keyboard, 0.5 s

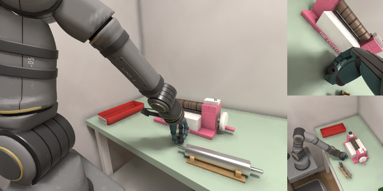R 103 295 423, 0 100 0, 68 0 73, 27, tips 12 20 104, 18 59 105, 3 60 105. Base. Camera 313, -2 28 96, 100 8 0

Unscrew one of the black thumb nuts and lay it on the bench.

> x15 thumb 1 0 0
